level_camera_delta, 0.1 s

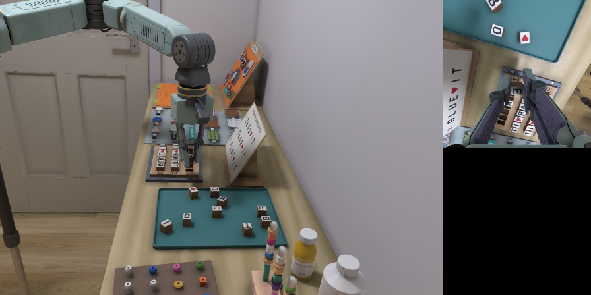R -47 418 796, 0 100 0, -93 0 -37, 18. Base. Camera 493, 3 44 90, 100 -6 0

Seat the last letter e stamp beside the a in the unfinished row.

R497506529500527500492 B500500500
